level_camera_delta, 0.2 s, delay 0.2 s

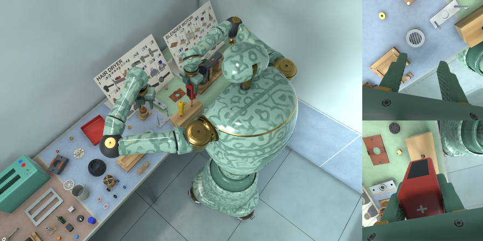R 14 997 767, 0 100 0, 73 0 -69, 42. L -206 983 655, 0 100 0, 100 0 -4, 46. Base. Camera 2029, -3 86 50, 100 4 0

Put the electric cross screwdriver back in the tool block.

R501506499500500500490 L500500500 B500500500
